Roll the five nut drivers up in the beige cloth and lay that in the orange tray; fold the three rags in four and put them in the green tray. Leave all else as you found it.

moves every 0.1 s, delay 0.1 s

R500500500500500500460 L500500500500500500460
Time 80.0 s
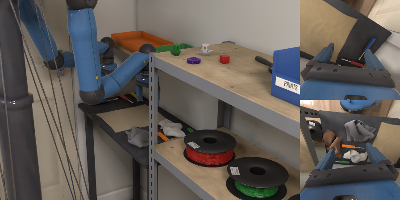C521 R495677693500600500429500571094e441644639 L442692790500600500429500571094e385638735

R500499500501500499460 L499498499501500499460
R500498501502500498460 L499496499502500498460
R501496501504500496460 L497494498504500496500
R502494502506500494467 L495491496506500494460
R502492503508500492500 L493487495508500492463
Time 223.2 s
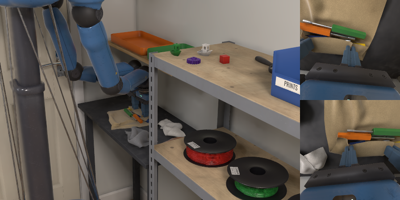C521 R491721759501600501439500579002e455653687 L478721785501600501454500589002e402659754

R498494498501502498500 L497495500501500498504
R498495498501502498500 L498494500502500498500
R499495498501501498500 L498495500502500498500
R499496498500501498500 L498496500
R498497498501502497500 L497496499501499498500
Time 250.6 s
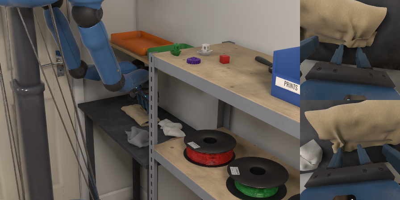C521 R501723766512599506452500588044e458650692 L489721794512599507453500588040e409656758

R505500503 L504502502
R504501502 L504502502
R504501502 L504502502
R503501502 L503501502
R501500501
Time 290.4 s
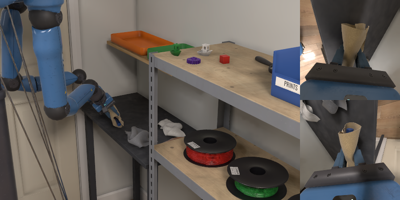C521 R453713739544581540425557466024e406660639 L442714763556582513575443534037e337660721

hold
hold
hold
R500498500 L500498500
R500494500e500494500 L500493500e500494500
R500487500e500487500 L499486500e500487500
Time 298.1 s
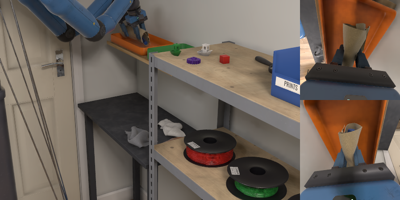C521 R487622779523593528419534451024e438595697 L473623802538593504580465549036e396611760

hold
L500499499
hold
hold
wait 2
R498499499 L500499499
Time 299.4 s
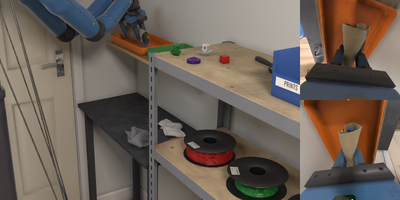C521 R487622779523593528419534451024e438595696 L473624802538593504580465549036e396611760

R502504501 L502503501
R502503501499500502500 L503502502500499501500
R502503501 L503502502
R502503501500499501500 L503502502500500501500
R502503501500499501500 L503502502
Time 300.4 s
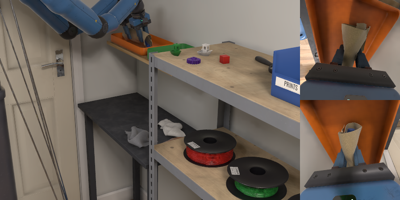C521 R491627781518595527418530451024e441592698 L477628804533595503582470549036e399608761

R502502501500500501500 L503501502500500501500
R502502502 L503502502
R503503502499499501504 L504502502
R503503501499499502504 L504502501501500501504
R503503501500500502500 L504502501501500502500
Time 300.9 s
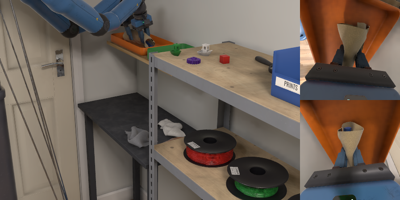C521 R492628782516595527417528451022e443589699 L479629805531595503582472549035e401606762

R503503502 L504502502
R503504501499499502500 L504502502500500501500
R502505501499499502500 L503502501500500501500
R502505501500500502500 L503502501500499502500
R501504501 L503502501
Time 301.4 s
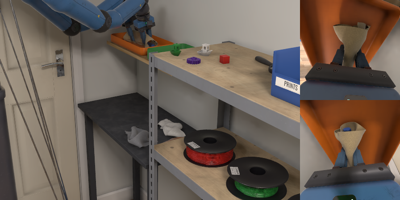C521 R494630783513595527416526451021e445586700 L480631806527596503584475549035e403604763

R501503500499499501500 L503502501
R500500500500500500500 L500499500
R499500499500500500500
R499501499499499501500
L501499500
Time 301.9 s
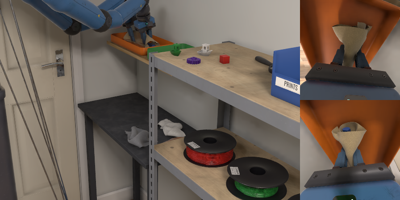C521 R494631783513595528416525452021e445586700 L481631806526596503584476549035e404603763

hold
hold
R500501499499499500517 L501499500500500499511
R499501499 L501500500500500500500
hold
hold
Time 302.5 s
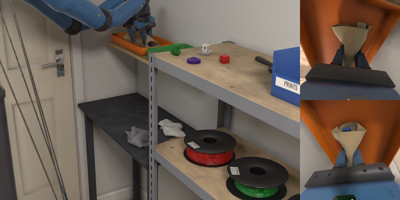C521 R494631783512596527416525451030e445586700 L481631806526597503584476549030e404603763

hold
hold
R500499500
hold
hold
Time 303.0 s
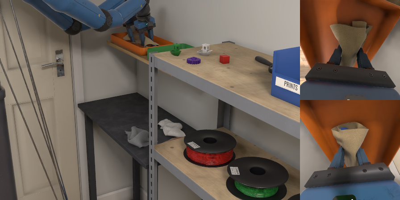C521 R494631783512596527416524451038e445585700 L481631806526597503584476549046e404603763

hold
hold
hold
hold
hold
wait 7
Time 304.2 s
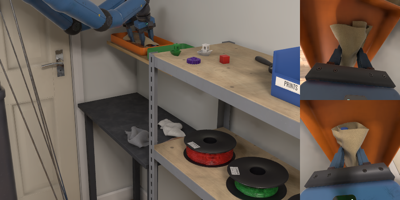C521 R494631783512596527416524451038e445585700 L481631806526597503584476549046e404603763

hold
hold
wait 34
L499500500
hold
hold
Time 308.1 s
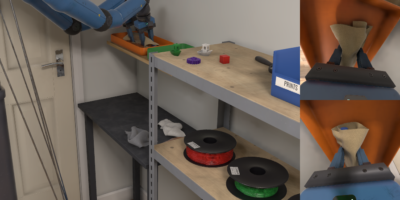C521 R494631783512596527416524451038e445585700 L481631807526597503584476549046e404603763

R500500500500500500518 L500499499500500500514
hold
hold
hold
hold
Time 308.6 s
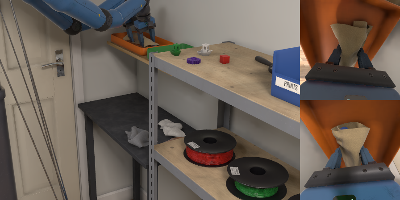C521 R494631783512596527416524451056e445585700 L481631806526597503584476549060e404603763

hold
hold
hold
hold
R499497499 L499498500
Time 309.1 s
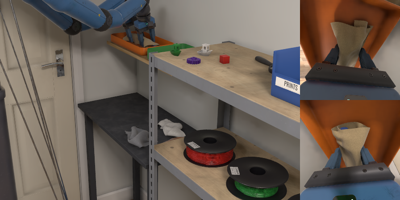C521 R494631783512596527416524451056e445585700 L481631806526597503584476549060e404603763

R499495498 L498495500
R499492497 L497492500
R498489497 L497489499
R498486497501500500500 L496486499501500499500
R497484497501500499500 L496483498501500498500
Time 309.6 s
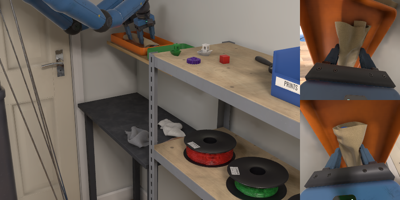C521 R494626782512595527416525451056e445587699 L479626806527596504583475549060e404603763

R496482497502500497500 L496482497502500497500
R494481498503500495500 L496480497503500495500
R494481498503500495500 L495480496503500494500
R494482499503500495500 L496481496504500494500
R495487500502499495500 L497486497503500496500
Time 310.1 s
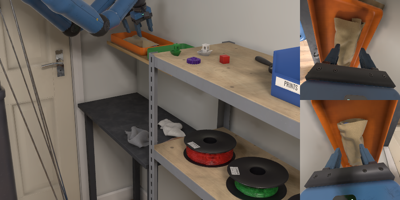C521 R491616781520593532419534453056e442591698 L477616805536593509581464547060e401606762

R497492500501499497500 L499492498501501498500
L500496499
L500499500500500500500
hold
R500499500
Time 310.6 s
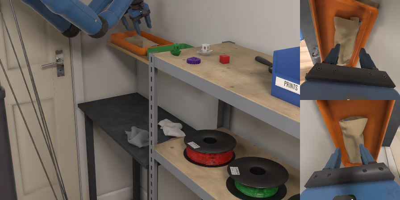C521 R490614781522592533420537452056e441592698 L477614804537592510580463547060e401606762

hold
hold
R499499496501502499484 L498499498500498499480
R498498491502504499500 L495499497500496497500
R496496485503507499500 L491498494499493495500
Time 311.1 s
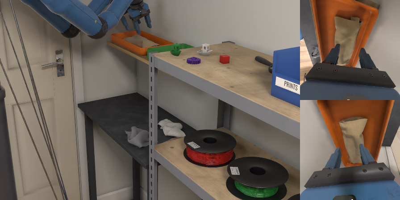C521 R490614779524591534419538455056e440594696 L476613804539591511578461549060e400607761

R495493479503511499500 L487497492499491494500
R493493472504513499500 L483495490498488493500
R492492468505515499500 L480495489498486492500
R493492467505516498500 L480495489498486491500
R493492468505516498500 L481496489497486491500
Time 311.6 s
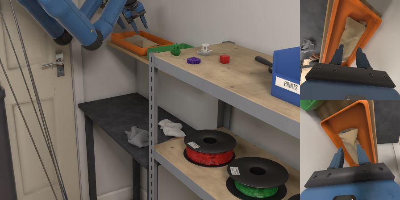C521 R486609764535587534412543481040e434606688 L466611798549585518558453567040e390616755

R495494470506516500500 L483497490496486492500
R498496471506516501500 L486498490495486492500
R500497472506516503500 L490500489494486493500
R502498474507515504500 L492500488493486494500
R503499475507515504500 L493500488492486494500
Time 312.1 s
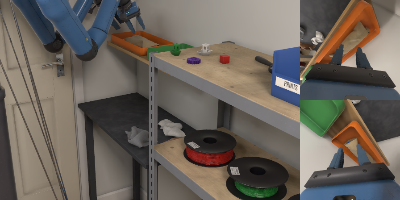C521 R485607748543584534410541513040e431613679 L459610792555580524530454584040e382622748

R503500475507515504500 L493501488492486494500
R503500475507515504500 L493501489492486494500
R503500475507515504500 L493501489492486494500
R502500475508515504500 L493501488492486494500
R502499475508515504500 L494501488492486494500
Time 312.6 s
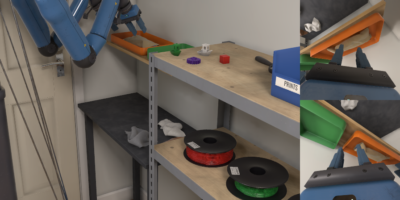C521 R487607734546583533415529544040e430618671 L455611786557577527500467594040e376625742

R503500475507515505500 L494501489492486494500
R503500475507515505500 L493501489492486494500
R503500475507515504500 L493501489491487494500
R503500475507514504500 L493501489492487494500
R503499475508515504500 L493501489492486494500
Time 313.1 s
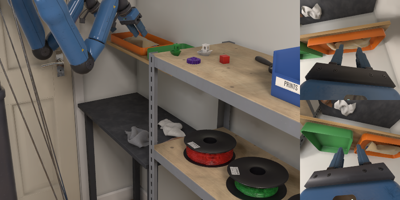C521 R488607720548582531430514570040e429622664 L452612780558575531472484594040e371628737

R503500476508515504500 L493501488492486494500
R503501479506513503500 L494500489493488495500
R502501482505511503500 L495501492494490496500
R502500488504507502500 L497501495496493497500
R502500492503504501500 L498500497497496498500
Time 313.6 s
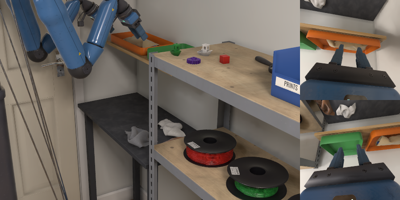C521 R489607709550581530447501585040e427624658 L449612775558574534451498587040e366629734

hold
R500500499500501500500
hold
hold
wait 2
R500502500 L500503500
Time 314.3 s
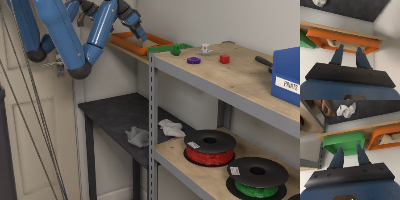C521 R490607708551581530449500586040e427624657 L448612774558574534450500587040e366629734

R500507500e500508500 L500508500e500508500
R499513500e501515501 L499513500500499500500e502515500
R499518500e501519501 L500517500e502519500
R500522501e499520499 L501521500e499520499
R501526500e497522496 L500526500e495521498
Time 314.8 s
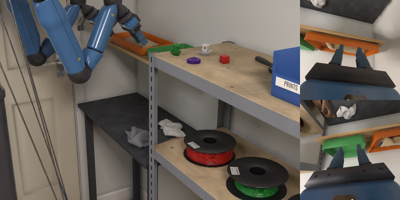C521 R490614708551581530449500586040e427632657 L448619774558574534449500586040e366637733

R500523500e498521498 L499524499e497521498
R499521500e499521499 L499521499e499521499
R499520500e500520500 L500520500e500520500
R500519500e501520501 L500519500e501520501
R500519500e501520501 L500519500e501520501
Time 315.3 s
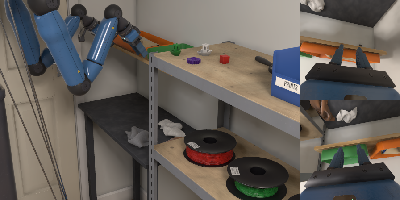C521 R489627708551581530449500586040e426644656 L448632774558574534449500586040e364648733

R500520500e500520500 L500520500e500520500
R500521499e499520499 L500520500e500520500
R500519499e500520500 L500519500e501520500
R500518500e501520501 L500519500e501520500
R500519500e501520501 L500519500e501520500
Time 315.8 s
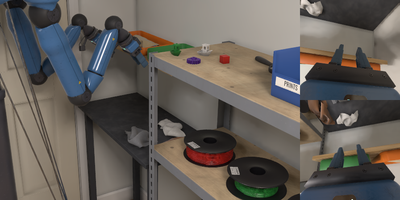C521 R490638708551581530449500586040e426655656 L448643774558574534449500586040e365660733

R500521500e500521500 L500521500e500520500
R500521500e499521500 L500521500e499521500
R500520500e500520500 L499520499e500520500
R499519500e500520500 L499519499e501520500
R499519500e500520500 L500519500e501520500
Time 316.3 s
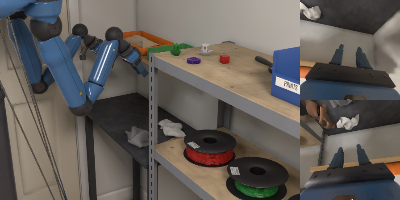C521 R490650708551581530449500586040e426667656 L448655774558574534449500586040e364671733

R500518500e501519501 L500517500e502519501
R500514500e504517504 L500513500e505518502
R500508500e504512504 L500508500e505513502
hold
hold
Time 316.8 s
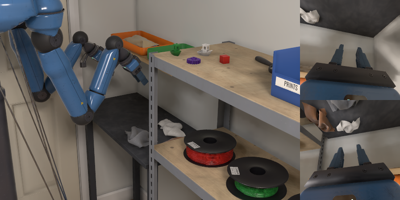C521 R490657709551581530449500586040e427674657 L448662774558574534449500586040e366679734

hold
hold
L500501500
R500501500 L500502500500501501500
R499504499499500501500 L501504499500502502500
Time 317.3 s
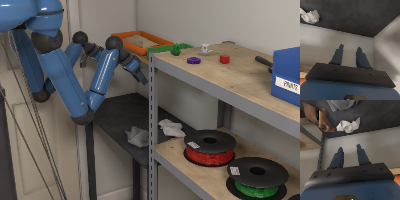C521 R490657708551581530449500586040e427674657 L448662774558574534450500586040e366679734

R498508499499500502500 L501506497501503503500
R497514498498500503500 L502512494502506505500
R496520498498500504500 L503517492502508508500
R495525497497500505500 L504521490502510510500
R495528496496500506500 L505524489502512512500
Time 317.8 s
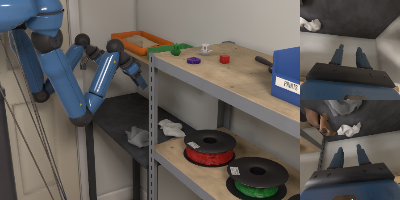C521 R488665708546584527449500586040e424676654 L449669771553579530460493591040e366679733

R495530497496500506500 L504525489503513512500
R494529497497501506500 L504525489503513512500
R493528497497501507500 L504524489502513512500
R494527497496500507500 L504523489502513511500
R495525496496500506500 L504522489502514510500
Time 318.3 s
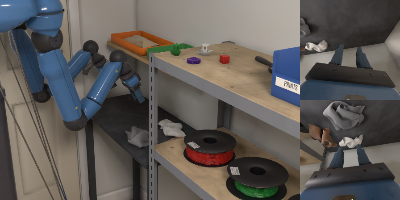C521 R485681706535591521450500586040e420678650 L452682765540589523486481597040e368679732

R495524496496500506500 L504521490501514509500
R495523497496500507500 L504520490501514509500
R494523497496500507500 L504520490501515509500
R494523497496500507500 L503520490501515509500
R495521497496500507500 L503520490501514509500
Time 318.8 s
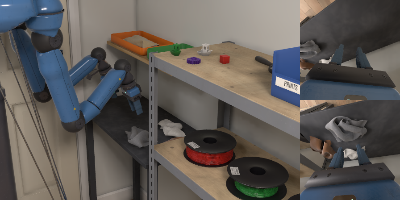C521 R482695704523596513450500586040e419678648 L454694760529594515518479596040e370678732

R496519498497500506500 L503517491500513508500
R496516498497500505500 L502514493500511506500
R497511498498500503500 L501509495501508504500
R498506499499500502500 L501506497500504503500
L500502499500502501500
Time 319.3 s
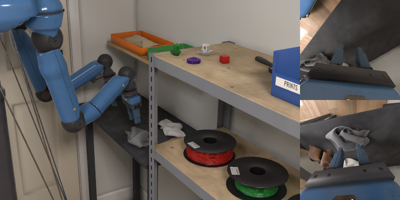C521 R480703703514599508450500586040e419678648 L455702756520597512539481590040e373677732

hold
R500500500 L500500500
hold
hold
R500500499500499500500 L500500500500500500494
R501500498500498500500 L500500498499500501500
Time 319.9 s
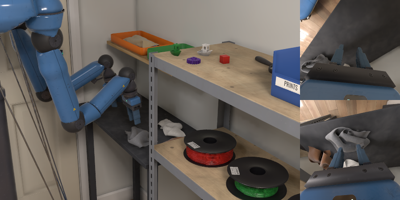C521 R480704703513599508449500586040e419678648 L456703755520597511541481589040e373677732

R503500496499496499500 L501501494
R505500493499492499500 L503503489498502501500
R507499490499489499500 L504505485497503502500
R509499486498487498500 L506506481496504503500
R511500484498485498500 L506506479495504504500
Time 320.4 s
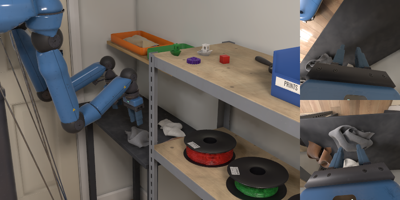C521 R483704698514599508436503577040e419678646 L457705749516598506545487589034e375677731

R511500484498483498500 L506506478495504504500
R511500484498483498500 L506507477495504503500
R511500485497483498500 L506508478495504503500
R510500487497483498500 L506508479496504503500
R508501490497484498500 L506508479498503503500
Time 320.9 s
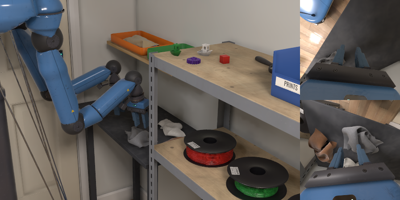C521 R489704690515599509414508551040e420678644 L461709736509599496552498585034e380675730

R507501492497484498500 L507508480500502503500
R506501495498483498500 L507509481501501503500
R506502496498483499500 L506509482501501503500
R506502496497484499500 L506509482501501503500
R505502497497484498500 L507509483502502503500
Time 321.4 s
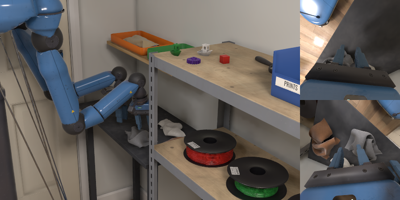C521 R493705687515599509403513521040e421678644 L464714726503600498554500584034e385674727

R504502497498486498500 L506508485
R503501497498488499500 L505506487501501501500
R502500498499491499500 L503505490
R501500499499495500500 L502503494500500501500
R500500500499498500500
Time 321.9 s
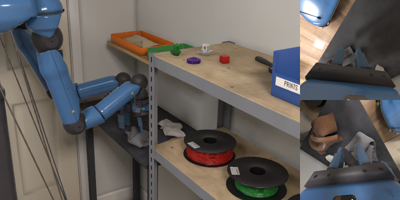C521 R494706685515599509401515500040e422678644 L467718719500600500556500583034e388672724

hold
R500500500
R500500500
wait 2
L500501500
L500503500
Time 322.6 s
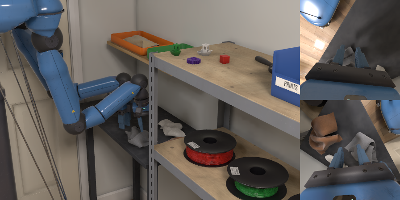C521 R495706685515599508401515500040e422678644 L467718719500600500556500583034e388672724

L500505499
L500506499
L500506500
L500505500
L500505500
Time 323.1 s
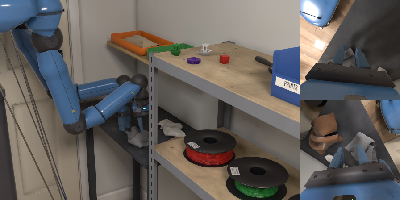C521 R495706685515599508401515500040e422678644 L467721719500600500556500583034e388672724

L500505500
L500505500
L500505500
L500505500
L499505500
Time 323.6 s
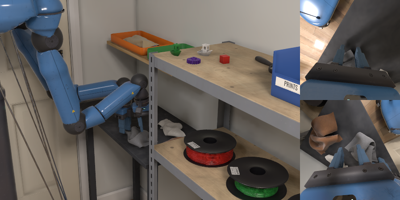C521 R495706685515599508401515500040e422678644 L467724719500600500556500583034e388672724

L499505500
L500504499
hold
L500501500
hold
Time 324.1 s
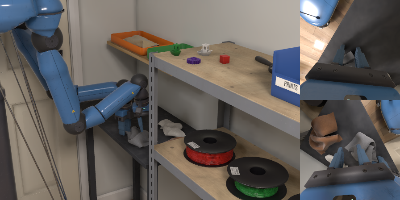C521 R495706685515599508401515500040e422678644 L467726719500600500556500583034e387672724

hold
L500500500500500500493
hold
L500500500500500500493
L500500500500500500493
hold
L500500500500500500493
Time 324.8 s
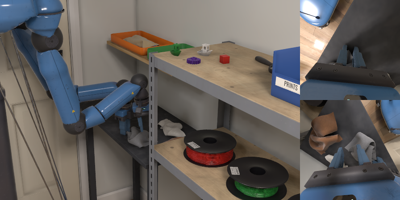C521 R495706685515599508401515500040e422678644 L467726719500600500556500583020e387672724

hold
L499500500500500500495
hold
L500500500500500500497
hold
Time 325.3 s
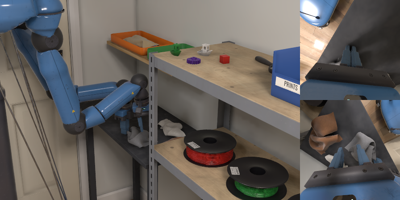C521 R495706685515599508401515500040e422678644 L467726719500600500556500583002e387672724

hold
hold
L500500500500500500497
hold
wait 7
R500498500 L500498500
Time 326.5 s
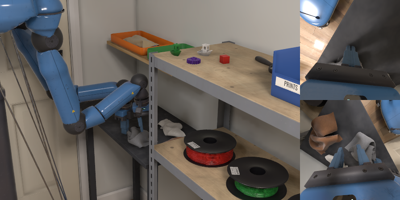C521 R495706685515599508401515500040e422678644 L467726719500600500556500583002e387672724

R500493500e500493500 L500492500e500493500
R500485500e499484499 L500485500e500484500
R500478500e500479500 L500479499e500479500
R499474500e501479501 L499474499e501479500
R499475500e501480500 L500474500e501480500
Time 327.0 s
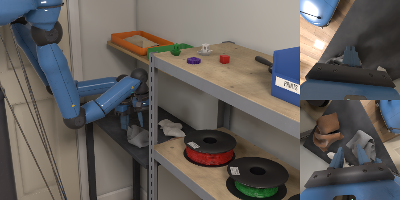C521 R495696685515599508401515500040e422670644 L467717719500600500556500583002e387664724

R500479500e500480500 L500480500e501480500
R501480500e500480500 L500480500e500480500
R500480500e500480500 L500479500e500480500
R500481500e499480499 L500481500e500480500
R500484500e498480499 L499485500e500480500
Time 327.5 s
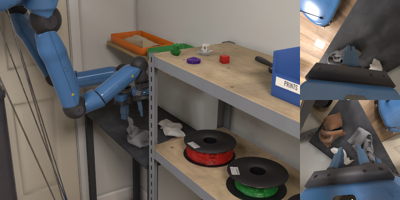C521 R495685685515599508401515500040e422659644 L467705719500600500556500583002e388653724

R500490500e498485498 L499490500e500484500
L500497500
hold
hold
hold
